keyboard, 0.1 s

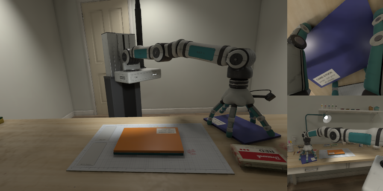R 339 273 527, 0 100 0, -97 0 -24, 158, tips 0 -90 146, 109 -35 133, 51 71 146, -52 71 146, -110 -36 131. Camera 285, -1 25 97, 100 6 0

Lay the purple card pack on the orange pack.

> r2 x12 index -2 1 1 little 1 1 1
